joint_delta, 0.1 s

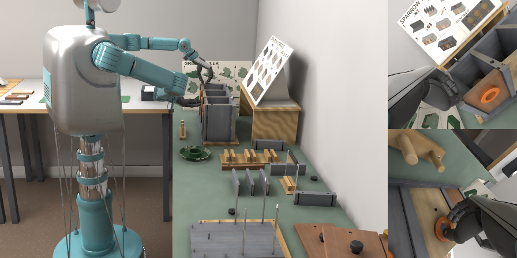R joints 71 7 -109 86 -10 -72 -6, 566 1 145, 91 -40 -2, 34 79 -50, 23, tips 16 29 123, 24 65 124, 7 68 124. L joints 85 20 -81 51 76 -51 7, 678 146 208, 1 -1 -100, -91 42 -1, 5, tips 16 -39 123, 23 -59 124, 6 -59 125. Torso joints 380. Base. Camera -421 -1787 788, 44 82 -36, 88 -47 2

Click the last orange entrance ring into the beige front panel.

R504505502475498512502531t499480502i502516502m500507503 L496488500477505501486514t499510502i501493502m500496501 B500500500
